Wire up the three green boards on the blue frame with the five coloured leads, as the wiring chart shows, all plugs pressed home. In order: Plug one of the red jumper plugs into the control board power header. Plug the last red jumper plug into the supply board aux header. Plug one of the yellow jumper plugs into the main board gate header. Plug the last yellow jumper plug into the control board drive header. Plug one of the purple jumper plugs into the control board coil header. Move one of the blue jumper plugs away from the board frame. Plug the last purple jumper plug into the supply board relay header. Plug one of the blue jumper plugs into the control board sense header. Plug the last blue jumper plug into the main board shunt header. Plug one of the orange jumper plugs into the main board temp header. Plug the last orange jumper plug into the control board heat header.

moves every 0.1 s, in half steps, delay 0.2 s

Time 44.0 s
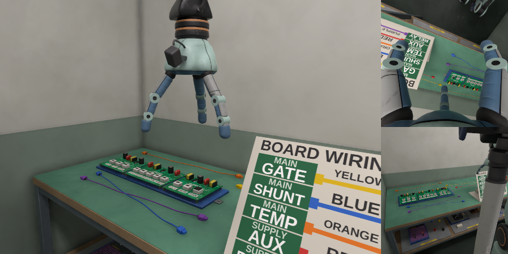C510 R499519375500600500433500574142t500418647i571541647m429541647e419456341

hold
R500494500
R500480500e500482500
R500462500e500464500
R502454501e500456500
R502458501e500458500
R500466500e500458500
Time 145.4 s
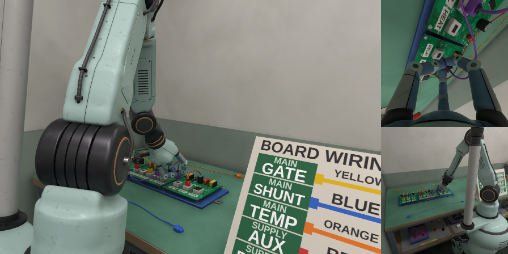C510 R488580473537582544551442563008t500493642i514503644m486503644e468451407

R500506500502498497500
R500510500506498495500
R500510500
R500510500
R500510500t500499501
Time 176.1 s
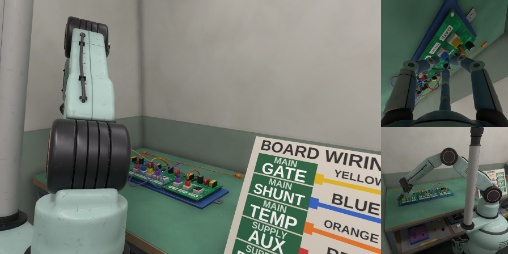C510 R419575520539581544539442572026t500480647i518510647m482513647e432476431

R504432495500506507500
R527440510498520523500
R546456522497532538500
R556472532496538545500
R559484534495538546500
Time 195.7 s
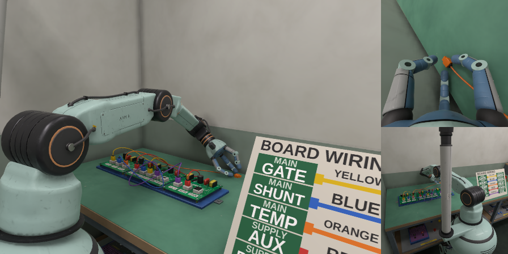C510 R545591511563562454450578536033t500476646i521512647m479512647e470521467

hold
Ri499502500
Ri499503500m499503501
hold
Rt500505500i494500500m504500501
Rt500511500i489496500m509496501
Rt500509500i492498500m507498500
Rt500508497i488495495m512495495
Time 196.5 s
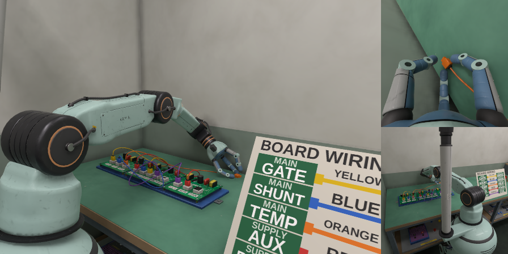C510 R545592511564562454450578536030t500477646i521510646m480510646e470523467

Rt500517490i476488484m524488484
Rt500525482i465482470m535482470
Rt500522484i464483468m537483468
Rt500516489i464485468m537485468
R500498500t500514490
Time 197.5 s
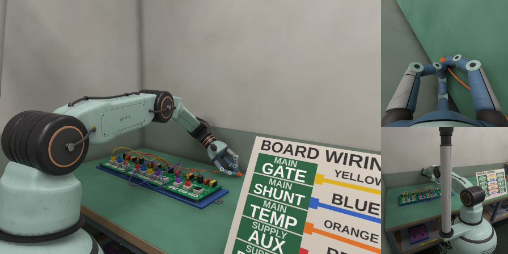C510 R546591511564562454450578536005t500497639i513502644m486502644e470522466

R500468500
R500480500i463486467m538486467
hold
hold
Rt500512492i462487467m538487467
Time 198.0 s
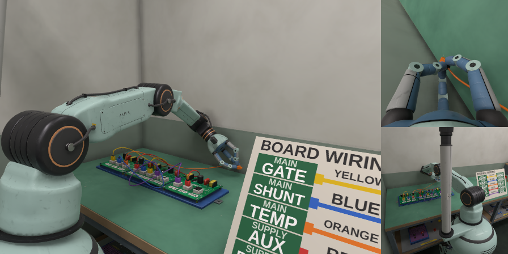C510 R546584511564562454449578536004t500497639i513502644m486502644e470516466

R498498499t500510493i464488470m536488470
R493490492505504496500t500508495i466490474m534490474
R485482486513508492500t500506497i468491477m532491477
R474474481524512488500t500504499i469492479m531492479
R466468479534516485500t500503499i470493480m530493480
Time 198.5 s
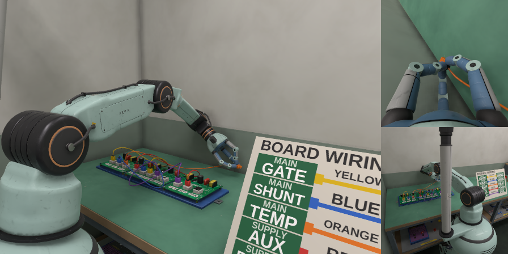C510 R544582509564562455453578541005t500497639i513503644m486502644e469510465

R454464478543518482500t500502499i471494481m529494481
R447464478549520482500
R440464480554520485500t500502500i472494482
R439468484554520491500t500501500m528494482
R439470484556520495500i472495482m528495482
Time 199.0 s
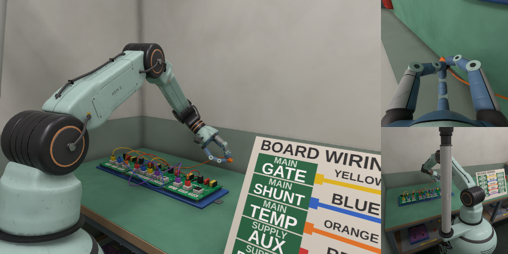C510 R533574505568566469472563573006t500496640i514503645m486503645e464487458

R438472486556518499500
R438472486558518503500t500501500
R438474483558518506500
R438478483554518511500t500500501
R436482482555518516500
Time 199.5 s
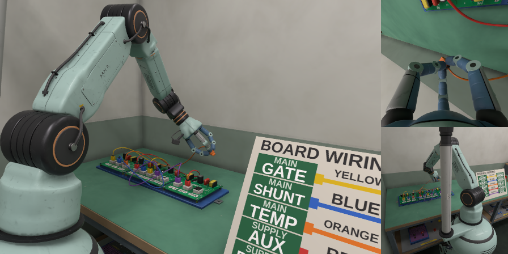C510 R516566501567574496488516598006t500495640i514503645m486503645e455464444

R437484478556518519500
R436486475552520521500
R436490472548522526500
R437496470546522529500t500499500
R440500470540522530500
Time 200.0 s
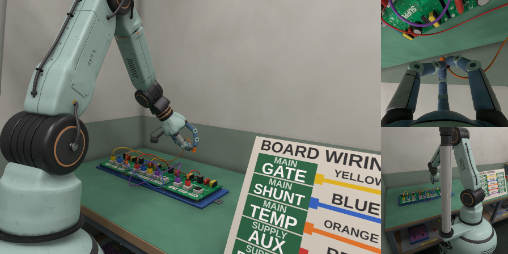C510 R498562496557578524507466594006t500495641i514503645m486503645e447450426

R446504472536522529500t500499501m529495482
R452512474530522527500
R458518476525522526500i472496482
R466526479520520523500t500499501m529496482
R470534483514516518500
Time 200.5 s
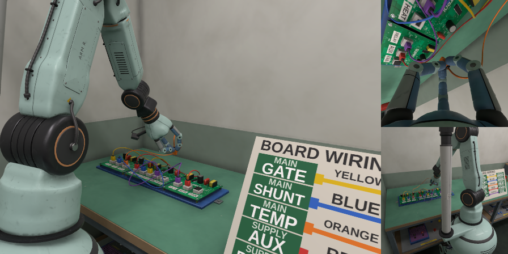C510 R483563489543580542537442573006t500495641i514503645m486503645e443443413

R480544487507510510500
R488550493504504505500
R494548498t500498501
R497542498i471496482
R496526495
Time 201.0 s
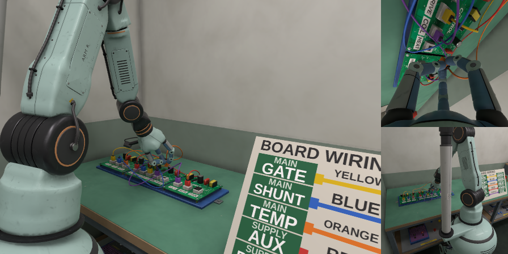C510 R476574486538581545550441563006t500495641i514503645m486503645e444445418

R493514492m529496481
R493504492t500499501
R493500490
R494500491
R495500494
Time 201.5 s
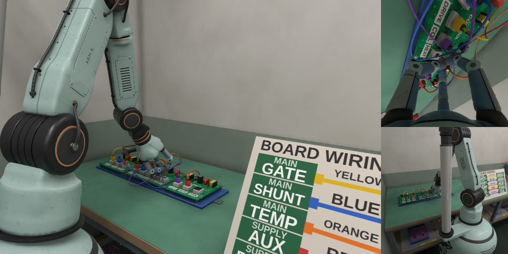C510 R475579484538581545550441563007t500494641i514503645m486502644e446448423

hold
hold
hold
Rt500499501
hold
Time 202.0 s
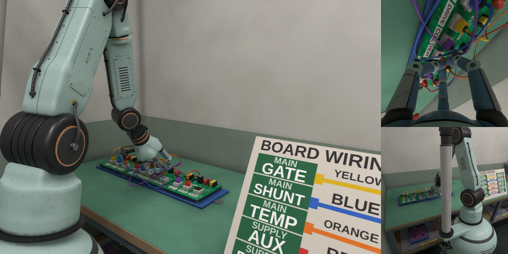C510 R474579483538581545550441563007t500493641i514503645m486502644e445448423

R502500501
R508502503501498498500
R514504505504498498500
R512508504
R508512503
R502512501
R498508499
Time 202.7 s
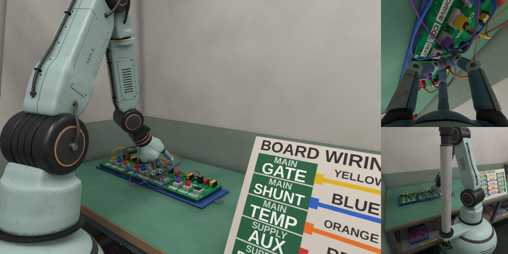C510 R476580484538580547549439562007t500493642i514503645m486502644e447449425

R494504495
R490502490
R488500489
R488500489t500510494i475490484m525491484
hold
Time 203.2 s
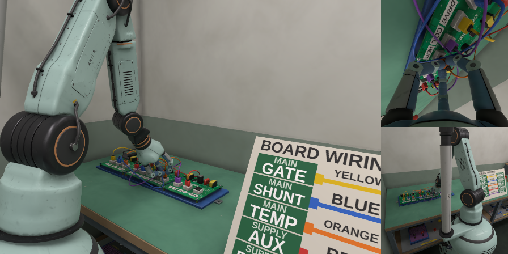C510 R475582482538579547549439562007t500493642i514503645m486502644e447450426

R500500500
R504500505
R506500509
R507500508
R505500504
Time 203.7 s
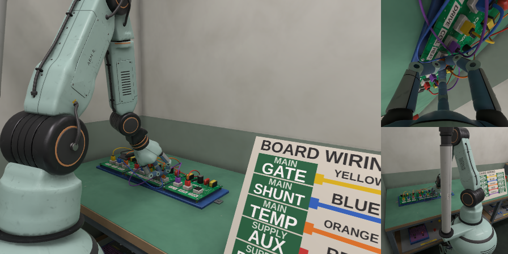C510 R474582482538579547549439562006t500495641i514502644m486502644e447450426

R502502501
R500504500
R500506500
R502506501
R502506501
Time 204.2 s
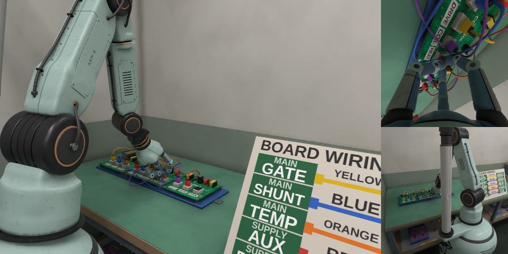C510 R475582483538580547549439562006t500495641i514502644m486502644e447450427

hold
hold
R502506501
R500510503
R500512503
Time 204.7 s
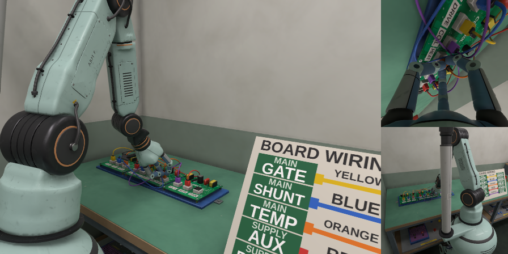C510 R475583483538579547549439562006t500495641i514502644m486502644e447450427

R503516502
R503518502
R503518502
R503518502t500508496
R502516504
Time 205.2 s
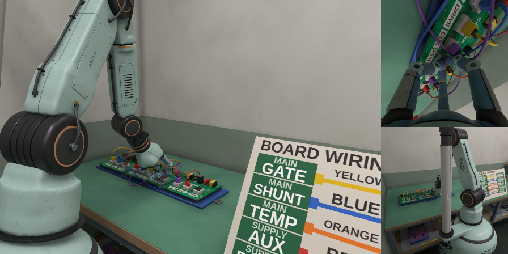C510 R475585483538579547549439562006t500495640i514503645m486503644e448451429

hold
hold
R504510505t500506496
R502506504t500501500i481493490m519493490
R503504502t500492504i493500498m507500498
R503502502t500485506i503505502m497505502
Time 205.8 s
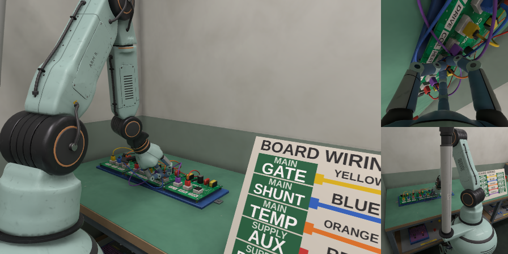C510 R475585483538579548549439562006t500496640i514504645m486503645e448452430

R502500501t500485506i504506502m496506502
R502494501t500486505i504507502m496507502
R502486501t500487504i505508502m498507501
R500478503t500487504i504509502m500503500
R499464502i503507502m501500500
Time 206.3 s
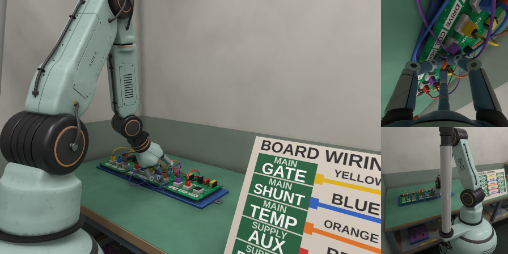C510 R475584483538579547549439562017t500486644i516505645m482508647e448451428

R498458499t500498501i501503501
R500470500t500504499i499498500
Rt500506499i498497499
Rt500505499i498497499
R500500500t500503499
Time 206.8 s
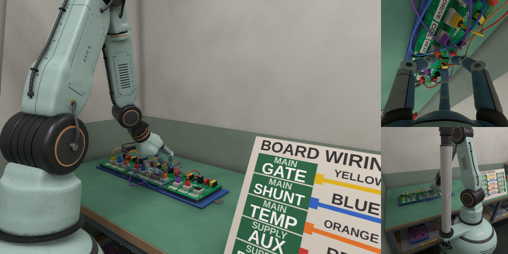C510 R475576483538579547549439562028t500476648i519512648m483510647e445446420

R500494500t500497500i503501500m496502500
R498474499498498499500t500496500
R498454499497496498500t500497500
R498458499490492493500
R497474500484488488500
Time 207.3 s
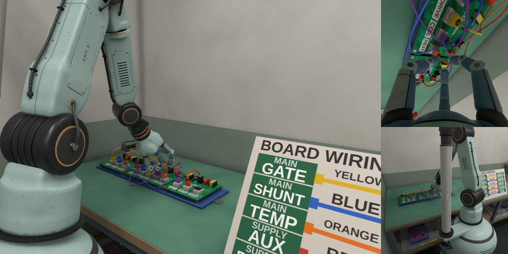C510 R475573483538580547549439563030t500477647i519511647m480511647e444445417

R496482502480488490500
R497484500480488493500
R496486499481486498500
R497486498482486501500
R498486499482486501500
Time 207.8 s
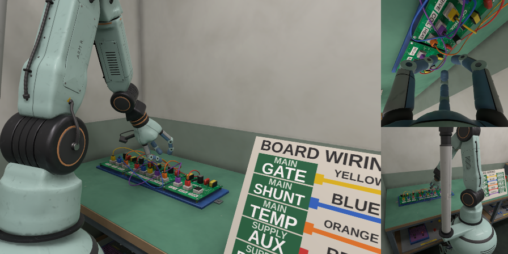C510 R474565483540582540538445575032t500476647i521512647m479512647e441442410

R497488500483486502500
R496490499485484506500
R496488499487484508500
R497488498488482509500
R495488496488482509500
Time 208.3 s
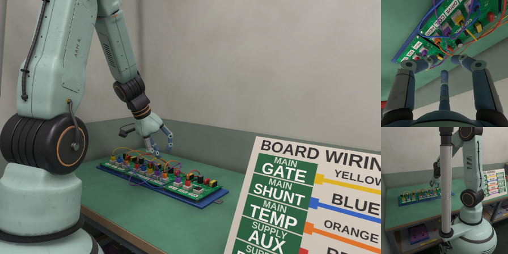C510 R473562482533589531528459587032t500476647i521512647m479512647e440441407

R494490498489480512500
R494488498492478514500
R494488498495478514500
R494488498496476515500
R492490497501474516500
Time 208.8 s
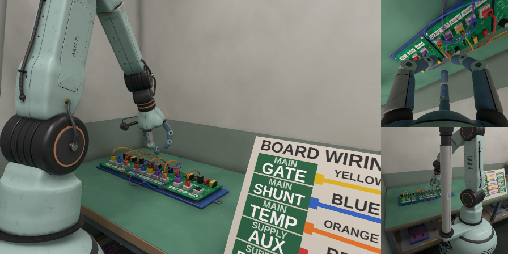C510 R471558481518595527513470595032t500476647i521512647m479512647e440440404

R494488495504472515500
R492488494506470515500
R489488494512470514500
R489490494516470512500
R489490494518470509500
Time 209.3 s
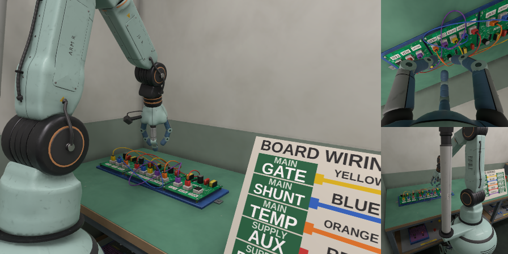C510 R469555480500595531495469595032t500476647i521512647m479512647e440440402

R491492496519472504500
R491492496517476500500
R492494497513484500500
R495498496510490500500
R498498499506494499500
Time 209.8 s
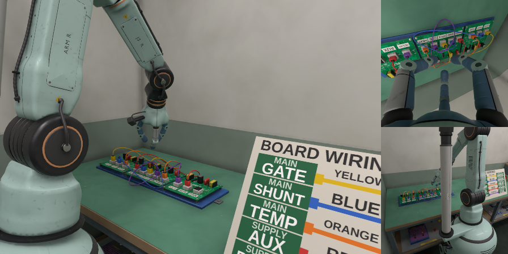C510 R466552479484588544473453584032t500476647i521512647m479512647e439439398

R498498499503496500500
hold
hold
hold
hold
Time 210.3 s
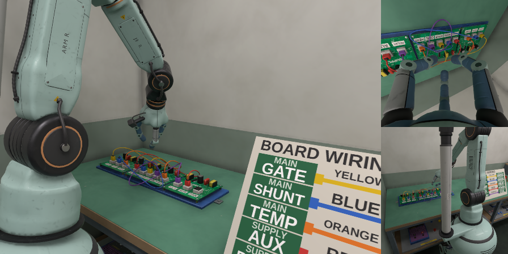C510 R465552479482586547469450581032t500476647i521512647m479512647e439439398

hold
hold
hold
hold
hold
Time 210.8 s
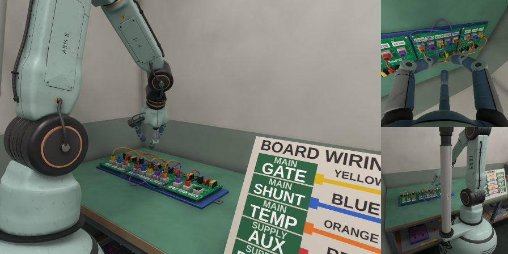C510 R465552479482586547469450581032t500476647i521512647m479512647e439439398

hold
hold
hold
hold
hold
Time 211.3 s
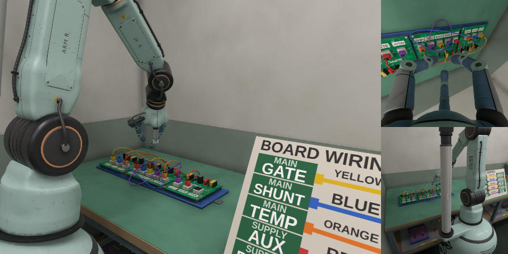C510 R465552479482586547469450581032t500476647i521512647m479512647e439439398

done
